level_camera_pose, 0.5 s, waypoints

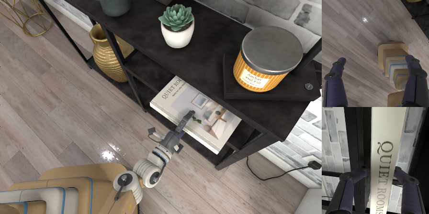R 41 649 229, 61 13 78, 8 -99 11, 20, tips 0 -12 147, 0 25 144. L -817 240 305, 0 100 -3, 100 0 7, 126, tips 0 75 146, 0 -74 147. Camera 1253, -9 92 38, 100 10 0
R510662307561513578508401511020t500500500i500500500 L296560326500600497600500507126t500500500i500500500

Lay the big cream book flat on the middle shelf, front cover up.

R510668307561514578508401511005t500533480i500468484
